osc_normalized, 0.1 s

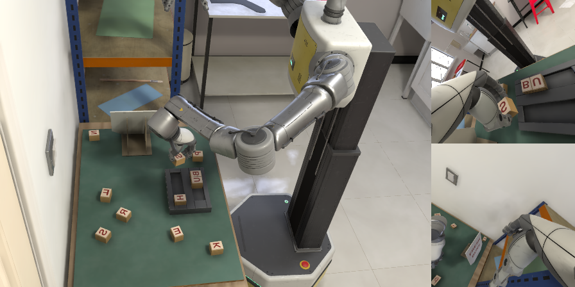R 536 3 567, 0 0 -100, 100 0 0, 104, tips 9 -10 133, 25 112 135, 7 113 135, -11 113 131. L 545 189 98, 17 -16 -97, 86 51 7, 33, tips 14 -25 134, 25 -75 135, 6 -75 135, -11 -45 61. Base. Camera 665 1361 1223, -15 -73 -66, -99 11 10

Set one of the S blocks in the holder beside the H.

[0.000, 0.000, 0.000, 0.000, 0.000, 0.000, -1.00, 0.000, 0.000, 0.000, 0.000, 0.000, 0.000, 0.000, 0.000, 0.000, 0.000, 0.000, 0.000, 0.001, 0.171, -0.006, 0.004, -0.010, -0.169, 0.64, 0.000, 0.000, 0.000, 0.000, 0.000, 0.000, 0.000, 0.000, 0.000, 0.000, 0.000, 0.000, 0.000, 0.000, 0.000]
